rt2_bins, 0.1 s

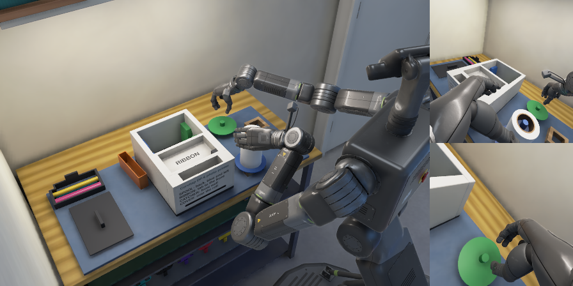R 705 -97 130, 0 0 -100, 100 8 0, 36, tips 15 21 124, 24 72 125, 6 72 125, -10 40 66, -21 39 60. L 416 56 271, 58 -52 -63, -70 -71 -7, 96, tips 15 12 123, 21 -106 124, 4 -106 125, -13 -107 122, -28 -104 102. Base. Camera -230 920 1222, 51 -53 -68, -73 -69 -1

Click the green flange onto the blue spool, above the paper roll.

0 128 128 128 128 128 128 159 128 128 128 128 128 128 128 128 128 128 128 128 128 128 128 127 126 113 117 119 132 0 128 128 128 128 128 128 128 128 128 128 128 128 128 128 128 128 128 128
